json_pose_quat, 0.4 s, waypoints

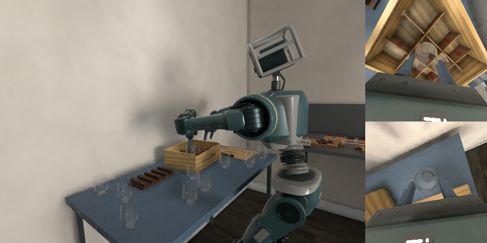R 650 -366 888, 34 -6 -94, -18 -98 0, 58. L 541 -1 929, 11 -10 -99, 55 -82 14, 57. Base. Camera -258 988 1281, 65 -75 -15, -76 -65 -4
{"right": {"position": [0.650, -0.366, 0.888], "rotation": [0.013, 0.981, -0.088, 0.173], "gripper": 0.058}, "left": {"position": [0.541, -0.001, 0.929], "rotation": [0.064, 0.953, 0.293, 0.040], "gripper": 0.057}, "base": [0.000, 0.000, 0.000]}

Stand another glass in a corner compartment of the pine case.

{"right": {"rotation": [0.014, 0.981, -0.088, 0.173], "gripper": 0.051}, "left": {"position": [0.545, -0.004, 0.909], "rotation": [0.032, 0.955, 0.294, 0.019], "gripper": 0.051}}
